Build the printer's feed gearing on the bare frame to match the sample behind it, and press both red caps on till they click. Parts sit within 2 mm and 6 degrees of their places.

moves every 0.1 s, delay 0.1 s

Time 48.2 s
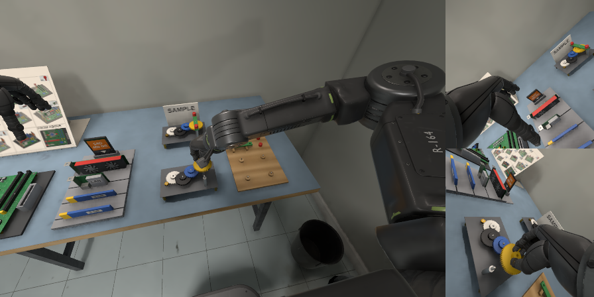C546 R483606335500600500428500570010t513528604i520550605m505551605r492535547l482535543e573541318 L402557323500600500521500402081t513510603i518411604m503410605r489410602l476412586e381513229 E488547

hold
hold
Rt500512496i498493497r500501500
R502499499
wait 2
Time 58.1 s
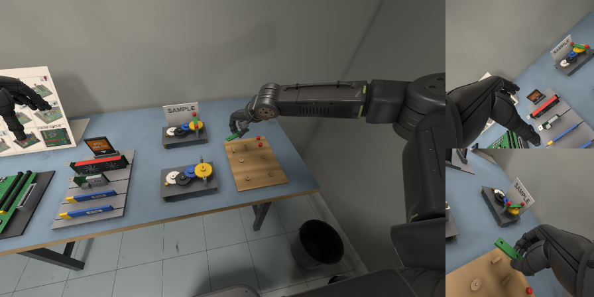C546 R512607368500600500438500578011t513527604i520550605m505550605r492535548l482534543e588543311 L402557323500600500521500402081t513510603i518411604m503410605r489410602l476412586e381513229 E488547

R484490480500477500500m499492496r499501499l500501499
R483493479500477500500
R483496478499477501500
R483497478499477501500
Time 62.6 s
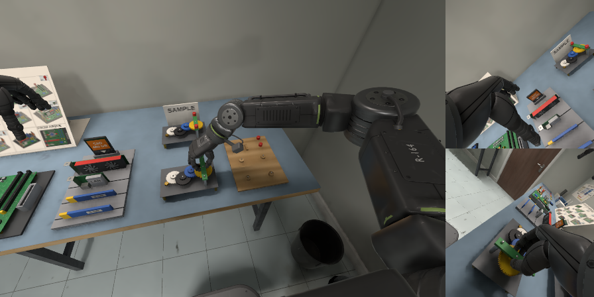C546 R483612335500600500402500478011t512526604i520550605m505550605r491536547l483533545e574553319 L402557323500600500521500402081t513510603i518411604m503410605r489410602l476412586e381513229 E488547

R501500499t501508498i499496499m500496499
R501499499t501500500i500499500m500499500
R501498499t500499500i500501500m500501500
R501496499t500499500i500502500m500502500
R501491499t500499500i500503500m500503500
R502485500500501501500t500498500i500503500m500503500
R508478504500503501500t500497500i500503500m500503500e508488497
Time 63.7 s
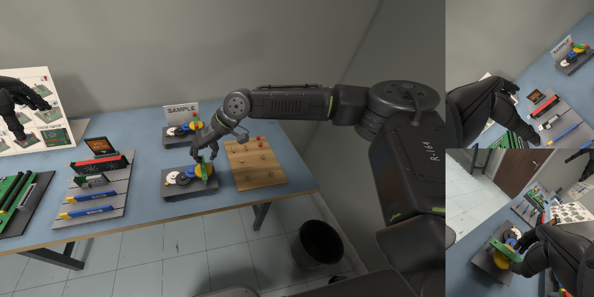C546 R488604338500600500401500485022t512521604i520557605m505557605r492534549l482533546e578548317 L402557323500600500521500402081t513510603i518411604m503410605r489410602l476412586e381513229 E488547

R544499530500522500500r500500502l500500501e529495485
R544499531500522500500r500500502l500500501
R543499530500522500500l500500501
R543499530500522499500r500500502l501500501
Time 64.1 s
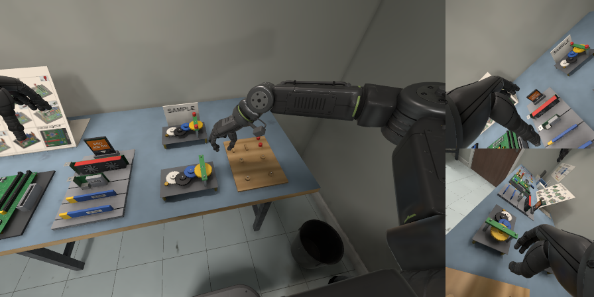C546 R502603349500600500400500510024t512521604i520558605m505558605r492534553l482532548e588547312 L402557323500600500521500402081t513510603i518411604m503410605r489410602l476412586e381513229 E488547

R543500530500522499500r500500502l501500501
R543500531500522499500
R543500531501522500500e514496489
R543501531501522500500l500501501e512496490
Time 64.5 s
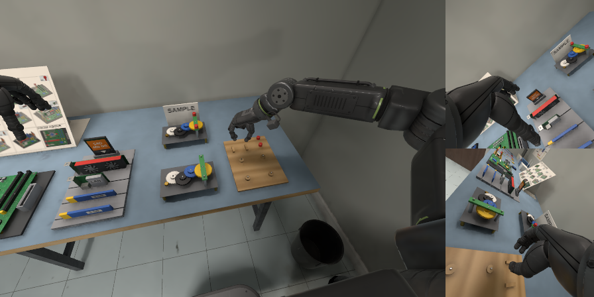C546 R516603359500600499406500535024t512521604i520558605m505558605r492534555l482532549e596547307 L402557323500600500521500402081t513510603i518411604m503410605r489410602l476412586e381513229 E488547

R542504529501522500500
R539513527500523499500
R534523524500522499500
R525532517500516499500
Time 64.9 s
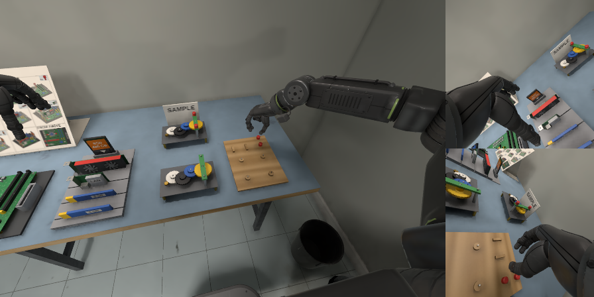C546 R530604370500600500419500558024t512521604i520558605m505558605r492534555l482533550e600546304 L402556323500600500521500402081t513510603i518411604m503410605r489410602l476412586e381513229 E488547

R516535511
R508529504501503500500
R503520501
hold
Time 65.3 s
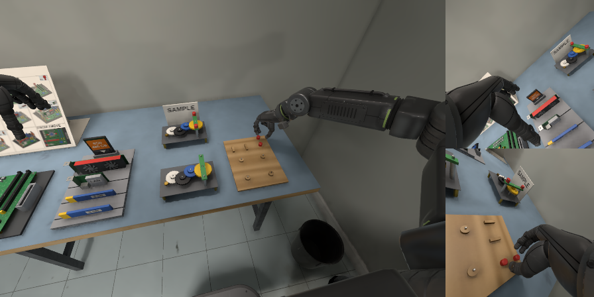C546 R537615375500600499428501569024t512521604i520558605m505558605r492534555l482533550e599550304 L402556323500600500521500402081t513510603i518411604m503410605r489410602l476412586e381513229 E488547

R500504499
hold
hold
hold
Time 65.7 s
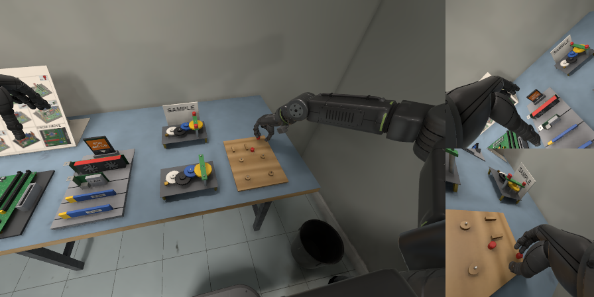C546 R537618375500600500428500570024t512521604i520558605m505558605r492534555l482533550e599551305 L402556323500600500521500402081t513510603i518411604m503410605r489410602l476412586e381513229 E488547

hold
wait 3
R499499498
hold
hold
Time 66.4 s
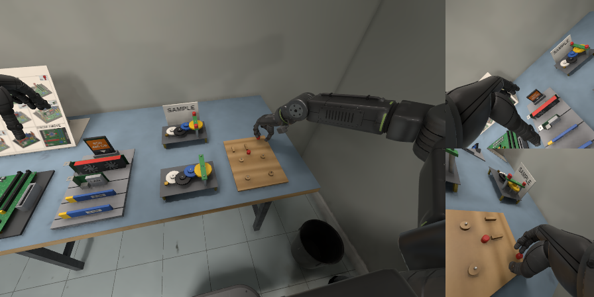C546 R537618375500600500428500569024t512521604i520558605m505558605r492534555l482533550e599551305 L402556323500600500521500402081t513510603i518411604m503410605r489410602l476412586e381513229 E488547

hold
R498499497500497500500
R496499495500494500500
R492499493500490500500
R490499491500486500500
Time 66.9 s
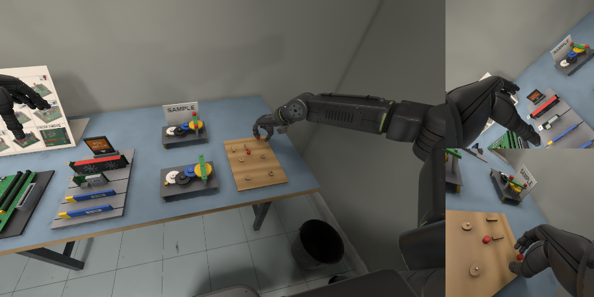C546 R536618374500600500426500567024t512521604i520558605m505558605r492534555l482533550e599551305 L402556323500600500521500402081t513510603i518411604m503410605r489410602l476412586e381513229 E488547

R487499488500483500500
R486500487500481500500
R484499486500480500500e493503506
R484500486500479500500
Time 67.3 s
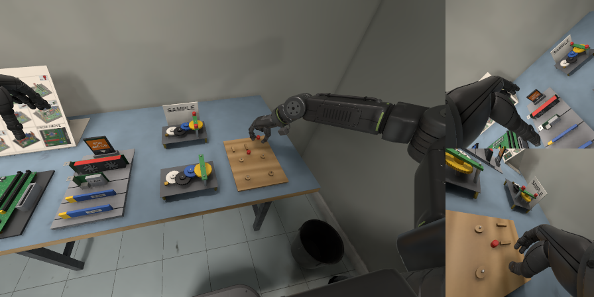C546 R532618371500600500415500553024t512521604i520558605m505558605r492534555l482533550e598553305 L402556323500600500521500402081t513510603i518411604m503410605r489410602l476412586e381513229 E488547

R484499486500479500500
R486499487500481501500
R488499489500484501500
R491499490500487500500
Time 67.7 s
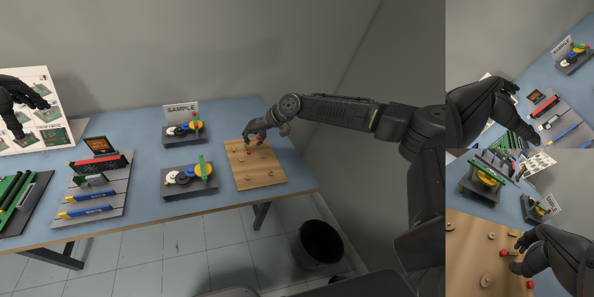C546 R527618367500600500405500531024t512521604i520558605m505558605r492534555l482533550e596554307 L402556323500600500521500402081t513510603i518411604m503410605r489410602l476412586e381513229 E488547

R493499493500490500500
R496499495500494500500
R498500497499497500500
hold
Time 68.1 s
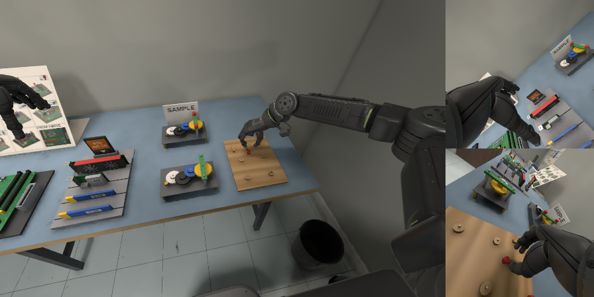C546 R524617365500600501402500518024t512521604i520558605m505558605r492534555l482533550e595555308 L402556323500600500521500402081t513510603i518411604m503410605r489410602l476412586e381513229 E488547

hold
hold
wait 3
R500505499
R501512499
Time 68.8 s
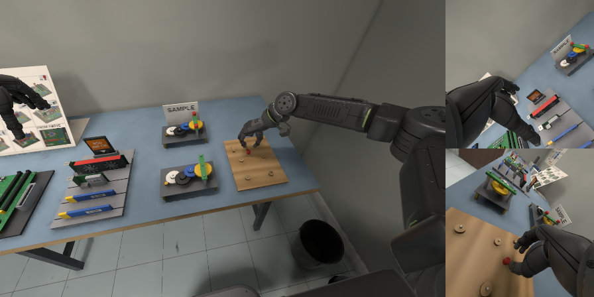C546 R524618364500600500402500517024t512521604i520558605m505558605r492534555l482533550e594556308 L402556323500600500521500402081t513510603i518411604m503410605r489410602l476412586e381513229 E488547

R501519499
R501521500
R501518499
R501512499
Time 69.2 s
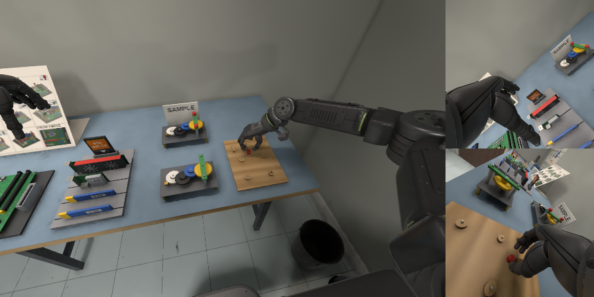C546 R524623364500600499402500517024t512521604i520558605m505558605r492534555l482533550e593558309 L402556323500600500521500402081t513510603i518411604m503410605r489410602l476412586e381513229 E488547

R501506499
hold
R500500499
hold
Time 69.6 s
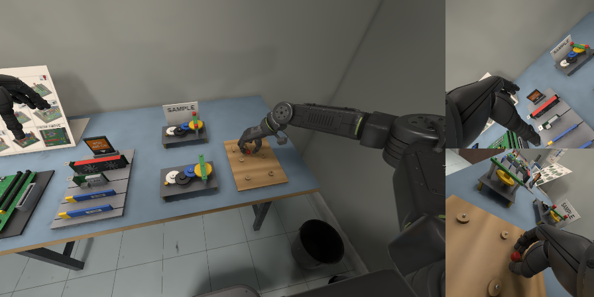C546 R524626364500600500402500517024t512521604i520558605m505558605r492534555l482533550e593560309 L402556323500600500521500402081t513510603i518411604m503410605r489410602l476412586e381513229 E488547

hold
Rt500504500i500496500m500495500
hold
Ri500496500m500495500
Rt500503500i500495500m500495500
Rt500503500m500495500
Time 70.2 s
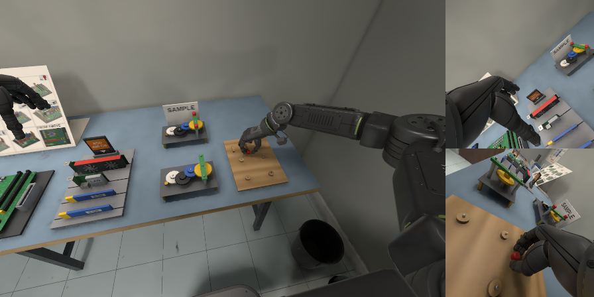C546 R524626364500600500402500517016t512525604i520554605m505553605r492534555l482533550e593560309 L402556323500600500521500402081t513510603i518411604m503410605r489410602l476412586e381513229 E488547

Ri500495500m500495500
Rt500503500i500496500
Rt500501500i500499500m500498499
Rt501506498i499498499m500497498r500500499l500500499
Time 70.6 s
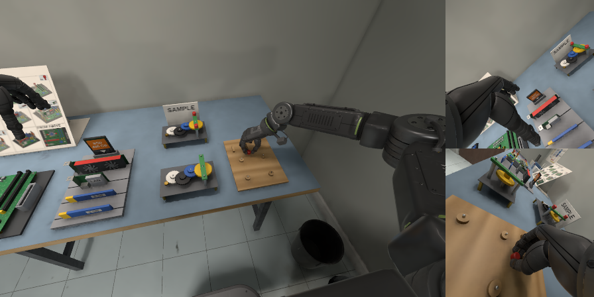C546 R524626364500600500402500517010t513526604i520549606m505549606r492534555l482533550e593560309 L402556323500600500521500402081t513510603i518411604m503410605r489410602l476412586e381513229 E488547

Rt501508498r500500497l500500498
R500496499t501509497i499496498m500495498l501500498
R500490499t500507499i500496499m500496499l501500498e500493500
R500479499501502500500t500506499r500500498l501500498e503487499
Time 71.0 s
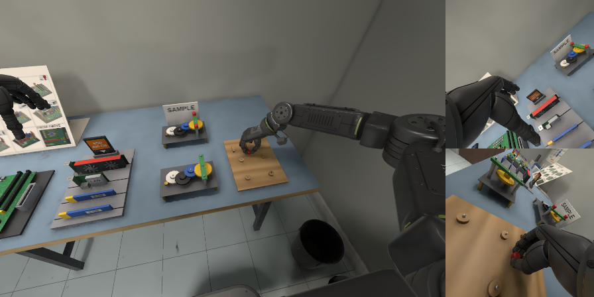C546 R524626364500600500402500517009t513528604i520549605m505549605r492534553l482533548e593560309 L402556323500600500521500402081t513510603i518411604m503410605r489410602l476412586e381513229 E488547

R500468499500505500500r500500498l500500498e504481499
R495457496500510500500i499497499r500500498l500500498
R486447492500515500500
R472448486500519500500t501508498m500495498r500501498l500501498
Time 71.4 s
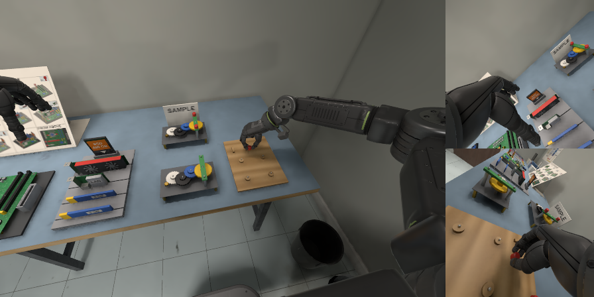C546 R524618364500600500403500522008t513527605i520549605m505549606r492534551l482533546e595555308 L402557323500600500521500402081t513510603i518411604m503410605r489410602l476412586e381513229 E488547

R458458480500521500500t501509497i499496499
R447473476500522500500t501510497r500501498e479468511
R440486473500522501500l500501499
R438494471500522501500t500509497i499495498r500501498
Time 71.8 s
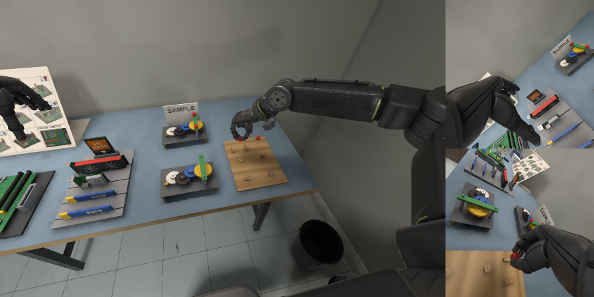C546 R512603359501600500410501544008t513528604i520549606m506549606r492535549l482534544e593544309 L402557323500600500521500402081t513510603i518411604m503410605r489410602l476412586e381513229 E488547

R437498470500522501500
R442501472500518501500
R451504476500512501500
R465508483500506501500
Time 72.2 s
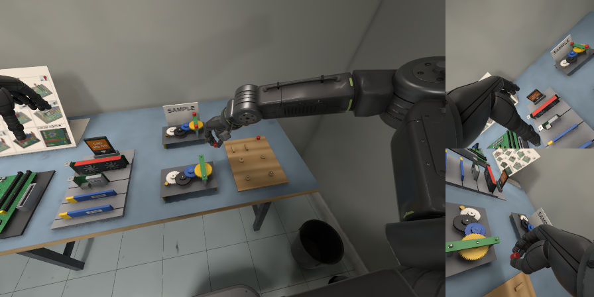C546 R491602349501600500424501565008t513528604i520548605m506549606r492536547l482535543e579538315 L402557323500600500521500402081t513510603i518411604m503410605r489410602l476412586e381513229 E488547

R481510490
R492509495
Rt501506498i500498499m499496498
Rr500500501
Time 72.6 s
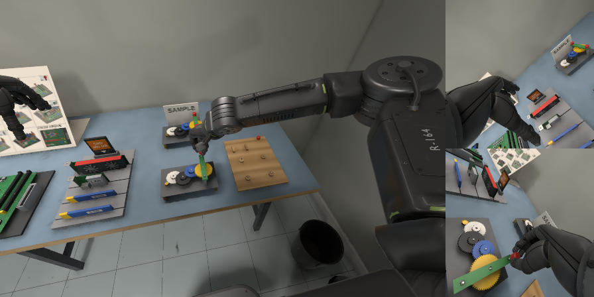C546 R482605345500600500428500569008t513528604i520548605m506549606r492536547l482535543e571540318 L402557323500600500521500402081t513510603i518411604m503410605r489410602l476412586e382513229 E488547

hold
R501500499l500500501
hold
Rl501499501
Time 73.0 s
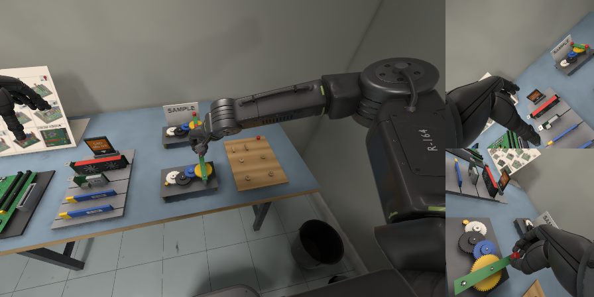C546 R481605345500600500428500569008t513528604i520549605m505549605r492536548l482535544e571540319 L402557323500600500521500402081t513510603i518411604m503410605r489410602l476412586e381513229 E488547

hold
hold
Rl501499500
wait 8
R502500499
hold
hold
hold
hold
R501500500
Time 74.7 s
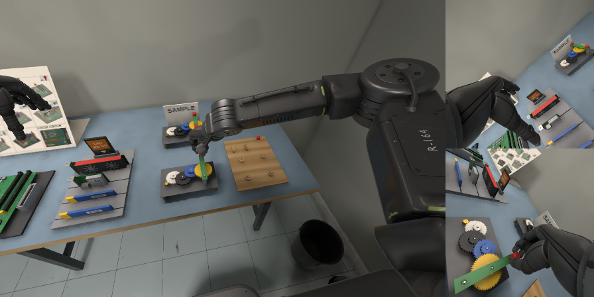C546 R482606345500600500428500569008t513528604i520549605m505549605r492536548l483533544e571540319 L402557323500600500521500402081t513510603i518411604m503410605r489410602l476412586e381513229 E488547

R501502500
R501504500e497500501
R501505500
R501505499
R501505499
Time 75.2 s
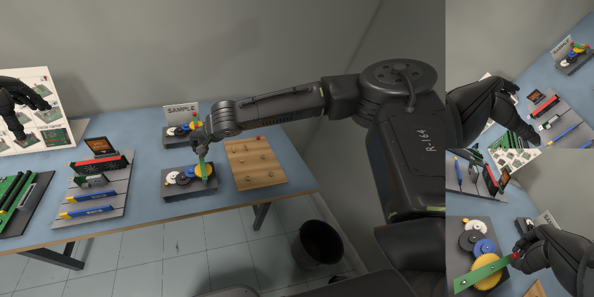C546 R482607345500600500428500569008t513528604i520549605m505549605r492536548l483533544e570541319 L402557323500600500521500402081t513510603i518411604m503410605r489410602l476412586e381513229 E488547

R501505499
R501505499
hold
hold
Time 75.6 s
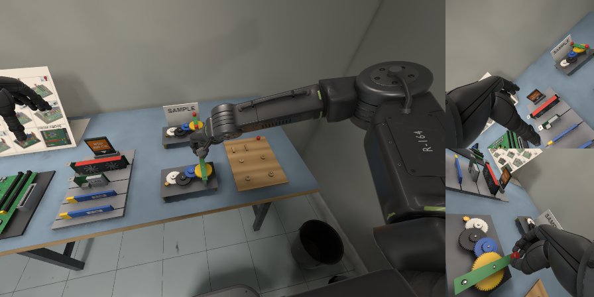C546 R482609345500600500428500569008t513528604i520549605m505548605r492536548l483533544e570542319 L402557323500600500521500402081t513510603i518411604m503410605r489410602l476412586e381513229 E488547

hold
Rt500503499i500499499m500498499
R501499500t500499500i500500501m500499500
R501498500i500501500m500501500
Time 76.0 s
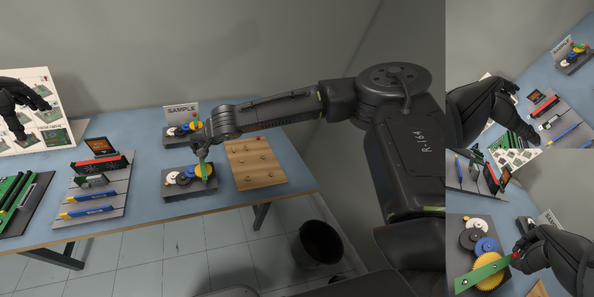C546 R482609345500600500428500569009t513527604i520549605m505548605r492536548l483533544e570542319 L402557323500600500521500402081t513510603i518411604m503410605r489410602l476412586e381513229 E488547

R501496499t500499500i500502500m500502500
R501493499t500498500i500503500m500503500
R501489499t500497500i500503500m500503500
R501488500t500495500i500506500m500507500r500499502l500500501
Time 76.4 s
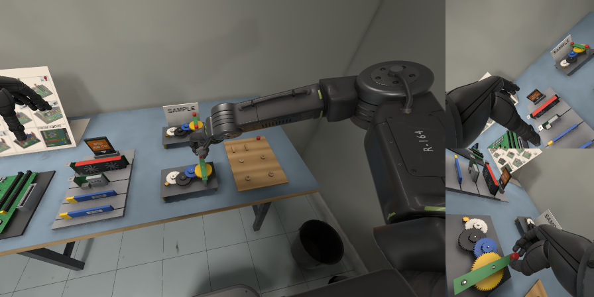C546 R482608345500600500428500569013t513525604i520552605m505551605r492536548l483533544e570541319 L402557323500600500521500402081t513510603i518411604m503410605r489410602l476412586e381513229 E488547

R499490501t500497500r500498503
R496494504r500497503l500500503
R493497507t499499500r500499504l500500503
R492500508r500501503l500499502
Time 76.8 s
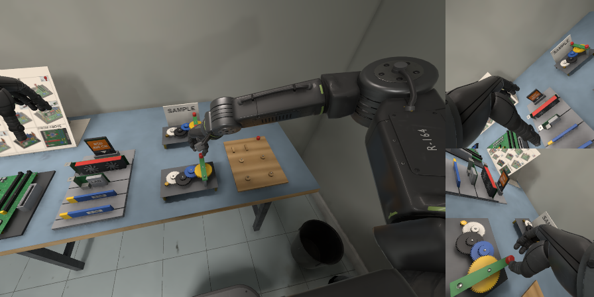C546 R481605346500600500428500569022t513522604i520557605m505557605r492533551l483533546e570540319 L402557323500600500521500402081t513510603i518411604m503410605r489410602l476412586e381513229 E488547

R493502507r500501503l500500501
R495504504m501500500l500500502
R498505501
R500506500
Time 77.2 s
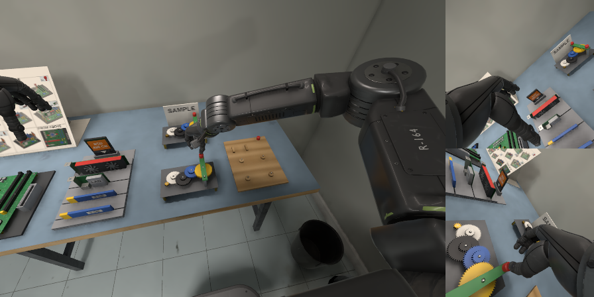C546 R478606349500600500428500569023t512521604i520557605m505557605r492534555l482533549e567540319 L402557323500600500521500402081t513510603i518411604m503410605r489410602l476412586e381513229 E488547

R501507499
R502508499
R502509500t500500501
R502509500
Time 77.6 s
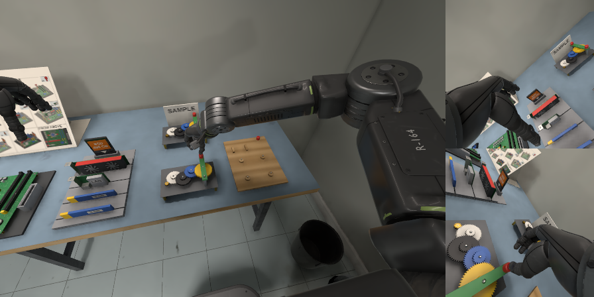C546 R478607349500600500428500569023t512521604i520557605m506557605r492534555l482533550e566541320 L402557324500600500521500402081t513510603i518411604m503410605r489410602l476412586e381513229 E488547

R501509500500501500500
Rt501499501
hold
hold
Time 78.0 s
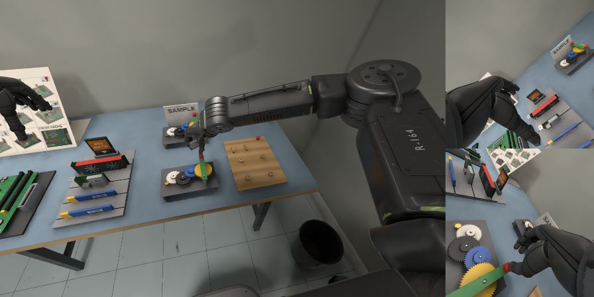C546 R478607349500600500428501569023t512522604i520557605m506557605r492534555l482533550e566541321 L401557324500600500521500402081t513510603i518411604m503410605r489410602l476412586e381513230 E488547

R502503500e499500500
R502497500t502499501e501496499
R502490500e502492498
R503484501
R513480505
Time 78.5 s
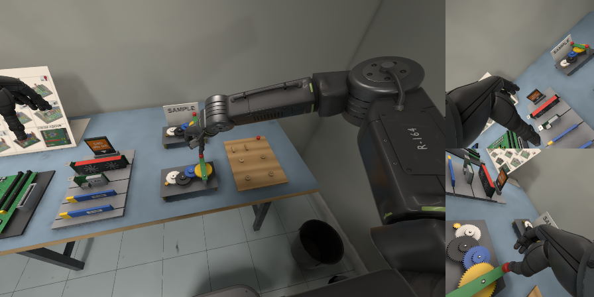C546 R478605349501600499428501569024t513521605i520557605m506557605r492534555l482533550e566540319 L402557324500600500521500402081t513510603i518411604m503410605r489410602l476412586e382513229 E488547

R525481512t499500500
R540487521
R549494528e534501489
R555499531e536503487
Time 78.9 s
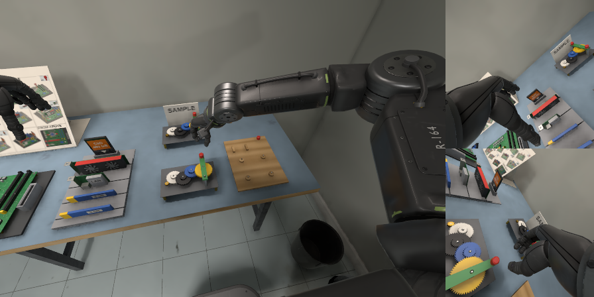C546 R485599353500600500428500569024t513521605i520557605m506557605r492534555l482533550e573537318 L402557323500600500521500402081t513510603i518411604m503410605r489410602l476412586e382513229 E488547

R556500532
R557499532
R557499532
R556499532
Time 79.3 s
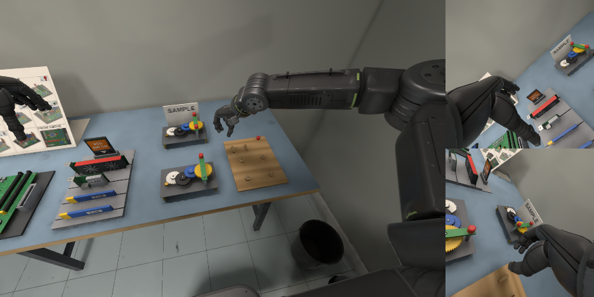C546 R503599364500600500428500569024t513521605i520557605m506557605r492534555l482533550e585539313 L402557323500600500521500402081t513510603i518411604m503410605r489410602l476412586e381513229 E488547

R556501532
R556503532e515510492
R554508531e511511494
R547522526e506517498
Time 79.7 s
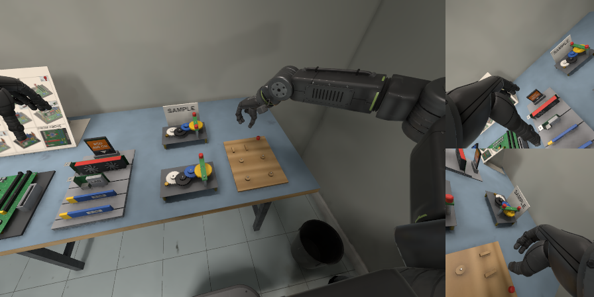C546 R522600375500600500428500569024t513521605i520557605m506557605r492534555l482533550e593543309 L402557323500600500521500402081t513510603i518411604m503410605r489410602l476412586e381513229 E488547

R538535521e502521500
R525543513
R513541507
R505531501
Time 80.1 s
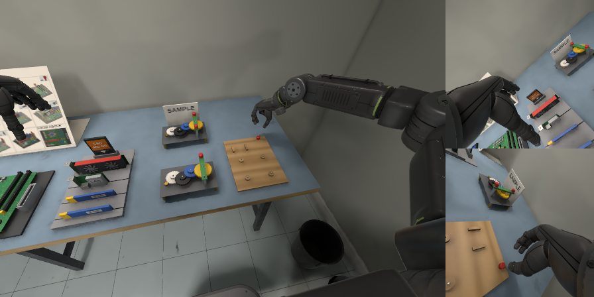C546 R536609383500600499428500569024t513521605i520557605m506557605r492534555l482533550e594549308 L402556323500600500521500402081t513510603i518411604m503410605r489410602l476412586e381513229 E488547

R501521499
hold
R500504499
hold
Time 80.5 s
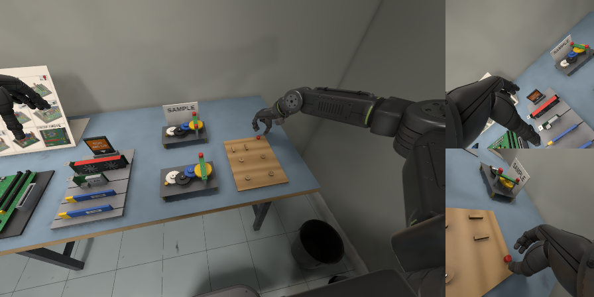C546 R537618384500600500428500569024t513521605i520557605m506557605r492534555l482533550e594553309 L402556323500600500521500402081t513510603i518411604m503410605r489410602l476412586e381513229 E488547

hold
hold
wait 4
R499499498
hold
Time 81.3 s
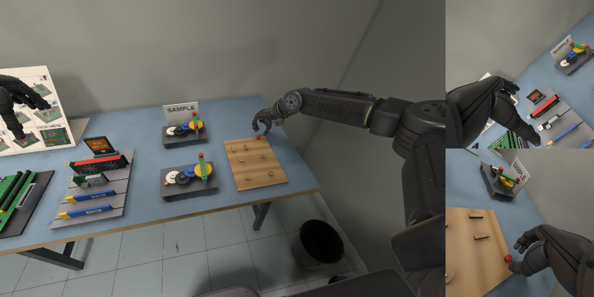C546 R537618384500600500428500570024t513521605i520557605m506557605r492534555l482533550e593553309 L402556323500600500521500402081t513510603i518411604m503410605r489410602l476412586e381513229 E488547

hold
R500499499
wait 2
R500505501
R499512502
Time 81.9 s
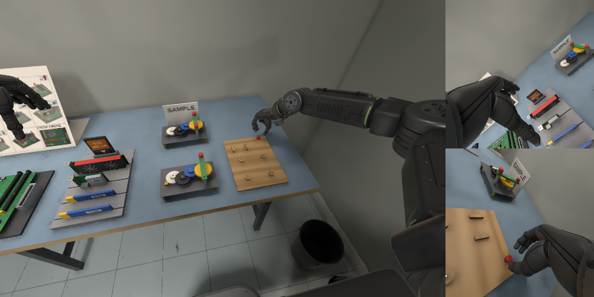C546 R537618384500600500428500570024t513521605i520557605m506557605r492534555l482533550e593553309 L402556323500600500521500402081t513510603i518411604m503410605r489410602l476412586e381513229 E488547

R499518503
R499520502
R499517501
R500512500
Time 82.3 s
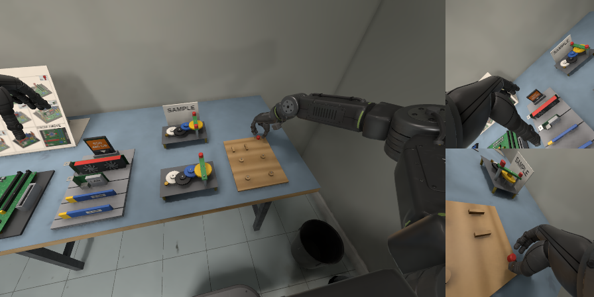C546 R536624385500600500428500569024t513521605i520557605m506557605r492534555l482533550e592556310 L402556323500600500521500402081t513510603i518411604m503410605r489410602l476412586e381513229 E488547

R500506499
hold
hold
hold
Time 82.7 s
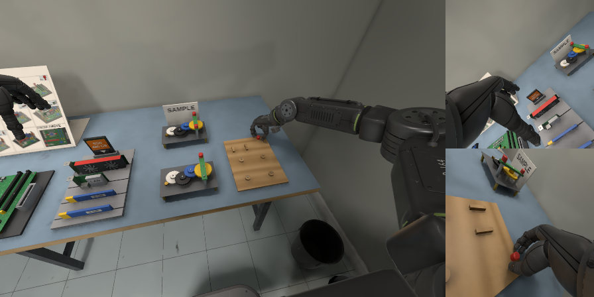C546 R536626385500600500428500569024t513521605i520557605m506557605r492534555l482533550e591558310 L402556323500600500521500402081t513510603i518411604m503410605r489410602l476412586e381513229 E488547

Rt500505499i499498500m500497500
Rt500507499i499495500m500495500
Rm500495500
Rt500504500i500495500m500495500
Rt500503500i500495500m500495500
Rt500503500i500495500m500495500
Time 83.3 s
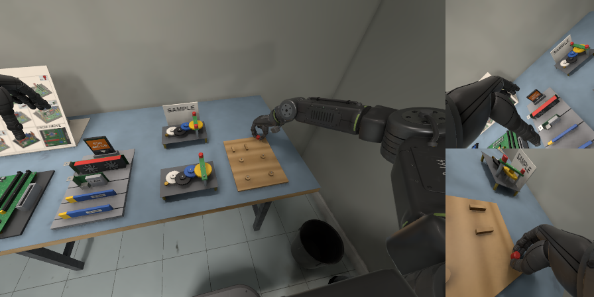C546 R536626385500600500428500569012t513527604i520552605m506552605r492534555l482533550e591558310 L402556323500600500521500402081t513510603i518411604m503410605r489410602l476412586e381513229 E488547

Rt500502499i500499499m500499499
Rt501507498i500499499m499498498r499500499l500500499
R501499499t501510497i499497499m499496498r499500497l500500498
R500494499
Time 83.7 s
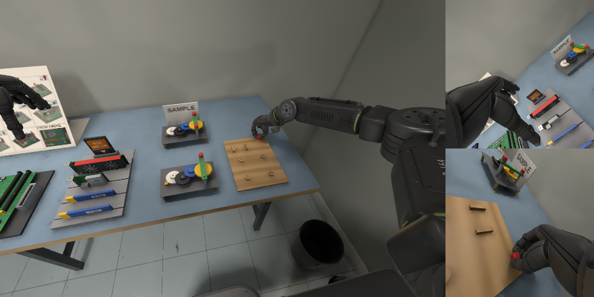C546 R536626385500600500428500570010t513527604i520550605m506550605r492534555l482533550e591558310 L402556323500600500521500402081t513510603i518411604m503410605r489410602l476412586e381513229 E488547

R500486499i499495498m500495498l501500498e501492499
R500474498m500495498r500500498l501501498e503487499
R499463497r500500498e505481498
R494453492t500509497r500500498l500500498e507476495
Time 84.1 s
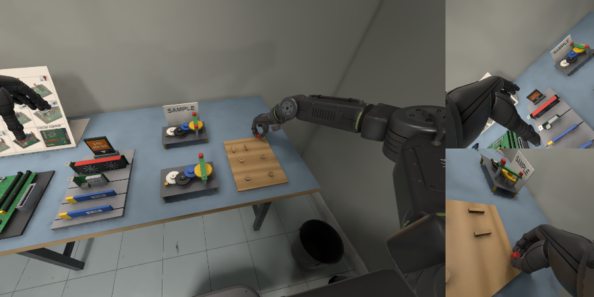C546 R536623385500600500428500570008t513529604i520550605m505549605r491534552l482533547e591556310 L402557323500600500521500402081t513510603i518411604m503410605r489410602l476412586e381513229 E488547

R487447484e508473494
R477452472r500501498l500500498e509473492
R469463462e507477493
R462478454e504482495
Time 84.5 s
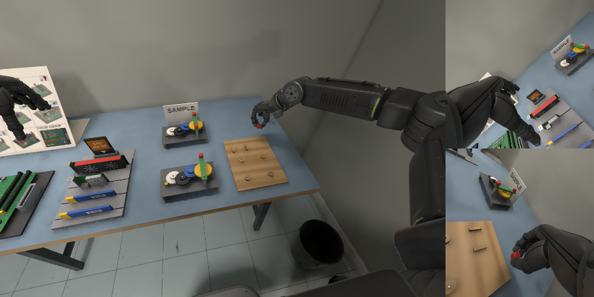C546 R533607381500600500428500570008t513529604i520550605m505549605r491534550l482533545e595547308 L402557323500600500521500402081t513510603i518411604m503410605r489410602l476412586e381513229 E488547

R459489451r500501498l500501499e500486498
R457496449e496488501
R456499448
R457500448
